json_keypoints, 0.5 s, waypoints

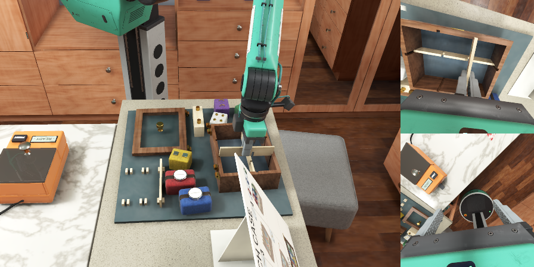R 575 60 347, 0 0 -100, 0 -100 0, 110. L 351 755 93, 4 -5 -100, 78 62 0, 4. Base. Camera 1043 1043 796, -64 -40 -66, -54 84 1
{"right": {"points": [575.1, 60.0, 467.3, 574.9, 124.8, 347.2, 574.9, -5.2, 347.4]}, "left": {"points": [346.6, 761.5, 212.9, 360.3, 762.9, 93.1, 341.5, 748.0, 93.2]}, "base": [0.0, 0.0, 0.000]}

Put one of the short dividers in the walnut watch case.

{"right": {"points": [574.9, 59.5, 467.3, 574.8, 124.5, 347.3, 574.8, -5.5, 347.3]}, "left": {"points": [351.3, 755.5, 208.1, 359.1, 761.2, 88.0, 343.5, 748.7, 88.1]}, "base": [0.0, 0.1, 0.000]}
